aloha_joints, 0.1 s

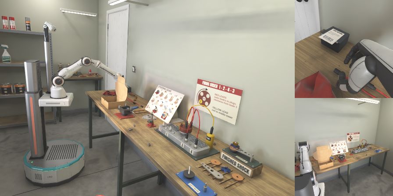R joints -16 48 73 39 40 -52, 759 350 47, -18 33 -93, 87 49 0, 17, tips 25 40 155, 24 94 157, 9 62 106, -14 57 94, -30 55 85. Torso joints 519. Base. Camera 466 -2116 681, 25 93 -27, 97 -24 8
[-0.279, 0.835, 1.270, 0.682, 0.698, -0.907, 0.12, 0.025, 0.040, 0.155, 0.024, 0.094, 0.157, 0.009, 0.062, 0.106, -0.014, 0.057, 0.094, -0.030, 0.055, 0.085, 0.519, 0.000, 0.000, 0.000]

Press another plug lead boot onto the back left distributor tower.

[-0.279, 0.844, 1.271, 0.694, 0.691, -0.916, 0.12, 0.024, 0.040, 0.155, 0.024, 0.094, 0.156, 0.009, 0.062, 0.106, -0.014, 0.057, 0.094, -0.030, 0.056, 0.084, 0.519, 0.000, 0.000, 0.000]
